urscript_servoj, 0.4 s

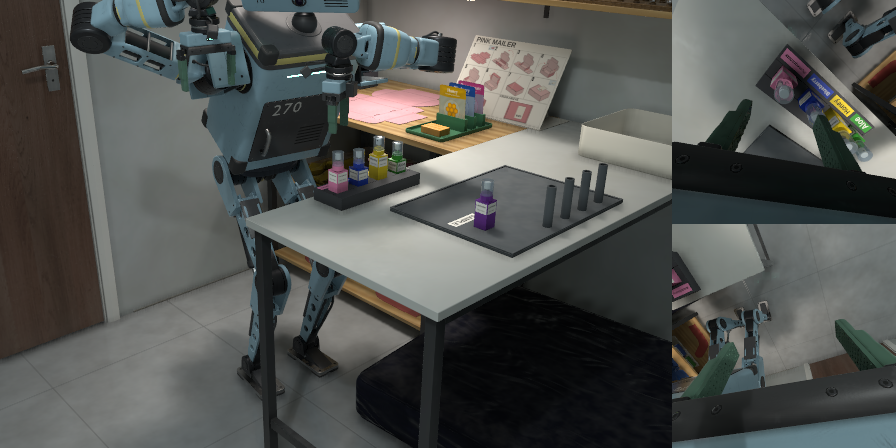R joints 52 113 18 131 135 -103 45, 268 -360 338, 0 0 -100, 0 -100 0, 110. L joints 128 4 -78 102 -80 100 -45, 378 -58 214, 0 0 -100, -57 82 0, 70. Torso joints 363. Base. Camera 1903 -1112 736, -76 52 -40, 57 82 0
servoj([0.9109, 1.9798, 0.3165, 2.2787, 2.3490, -1.8028, 0.7900]) # right
rq_move(0) # right
servoj([2.2290, 0.0671, -1.3693, 1.7849, -1.3941, 1.7420, -0.7882]) # left
rq_move(92) # left
set_torso([0.363])
set_base([0.000, 0.000, 0.0000])

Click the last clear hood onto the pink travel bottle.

servoj([2.2364, 0.0654, -1.3618, 1.7791, -1.3862, 1.7487, -0.7891]) # left
set_base([0.000, 0.000, -0.0001])
